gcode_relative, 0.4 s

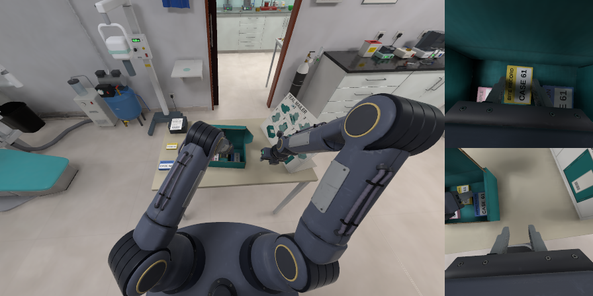R 481 -229 146, 34 12 -93, -5 -99 -14, 36. L 620 -14 21, 45 -3 -89, -7 -100 0, 49. Base. Head 0 52. Camera 49 -1 791, 62 0 -78, 0 -100 0

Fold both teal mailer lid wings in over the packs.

T2 G91 G1 X-0.1 Y0.3 Z3.1 A0.0 B0.0 C0.0 S63.8
